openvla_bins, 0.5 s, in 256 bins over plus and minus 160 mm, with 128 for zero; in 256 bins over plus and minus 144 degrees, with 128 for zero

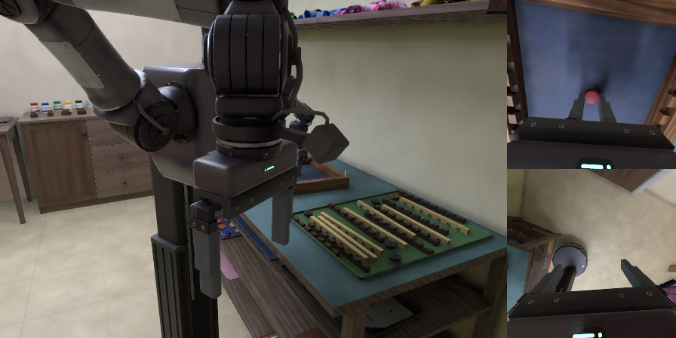R -4 94 390, 0 94 34, -62 27 -74, 110. L 201 12 1657, 0 94 34, 35 31 -88, 24. Base. Camera 608, 0 -94 -34

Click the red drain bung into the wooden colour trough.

129 127 129 128 128 128 255 128 125 128 128 128 128 82 128 128 128
